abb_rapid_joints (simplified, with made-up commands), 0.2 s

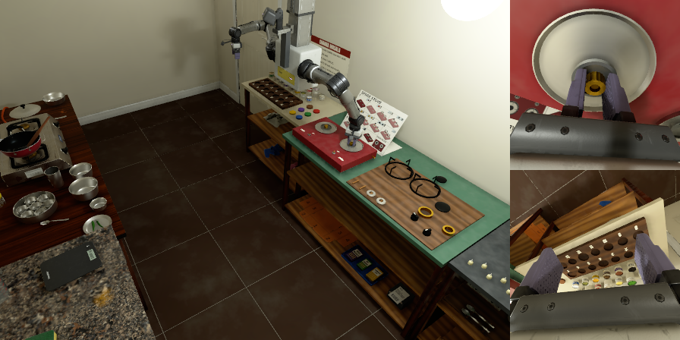R joints 69 124 -63 132 105 -89 28, 199 -530 1138, 0 0 -100, -29 -96 0, 94. L joints -49 118 -75 120 -79 -36 -159, -29 595 882, 0 0 -100, 43 -90 0, 24. Torso joints 372. Base. Camera 1450 1876 2165, -39 -67 -63, -86 51 -1
T_ROB_R: MoveAbsJ [68.6,123.7,-63.0,131.9,104.6,-88.6,27.7], v10, fine, tool0;
T_ROB_R: g_MoveTo 94.0;
T_ROB_L: MoveAbsJ [-48.8,118.1,-74.9,120.0,-79.1,-35.9,-159.4], v10, fine, tool0;
T_ROB_L: g_MoveTo 23.9;
Set_torso [371.8];
Set_base [0.0,0.0,0.0];

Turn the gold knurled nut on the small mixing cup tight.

T_ROB_L: MoveAbsJ [-49.3,118.1,-74.6,120.0,-79.1,-36.2,-166.1], v10, fine, tool0;
T_ROB_L: g_MoveTo 19.0;
Set_base [0.0,0.2,0.0];
